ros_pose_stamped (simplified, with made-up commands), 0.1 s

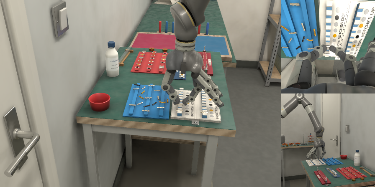R 459 -217 46, 0 0 -100, -98 21 0, 7, tips 0 -16 176, 30 122 159, 0 14 178, -30 121 160. Base. Camera 636 616 536, -4 -87 -49, -100 5 -1
pose: {position: {x: 0.4585, y: -0.2172, z: 0.0462}, orientation: {x: -0.627, y: 0.779, z: 0.001, w: 0.001}}
gripper: {position: 0.0065}
thumb: {thumb_x: 0.0000, thumb_y: -0.0161, thumb_z: 0.1759}
index: {index_x: 0.0303, index_y: 0.1222, index_z: 0.1589}
middle: {middle_x: 0.0000, middle_y: 0.0138, middle_z: 0.1778}
ring: {ring_x: -0.0303, ring_y: 0.1214, ring_z: 0.1599}
base: {forward: 0.0000, left: 0.0000, turn_left: 0.000}

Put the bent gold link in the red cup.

gripper: {position: 0.0075}
thumb: {thumb_x: 0.0000, thumb_y: -0.0160, thumb_z: 0.1759}
index: {index_x: 0.0303, index_y: 0.1243, index_z: 0.1569}
middle: {middle_x: 0.0000, middle_y: 0.0145, middle_z: 0.1778}
ring: {ring_x: -0.0303, ring_y: 0.1243, ring_z: 0.1574}
base: {forward: -0.0001, left: 0.0000, turn_left: -0.001}
